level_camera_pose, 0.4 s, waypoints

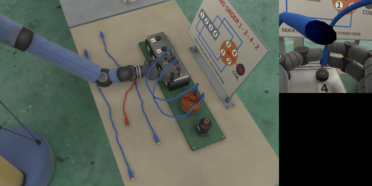R 177 1104 821, 98 0 19, 19 -3 -98, 7, tips 0 -16 158, 15 13 160, -15 14 160. Base. Camera 1251, -1 85 52, 100 1 0
R544776455598500519519497402007t500500500i500500500m500500500 B500500500

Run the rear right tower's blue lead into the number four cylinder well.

R544779456598500519519488403000t500512493i500490494m500488494
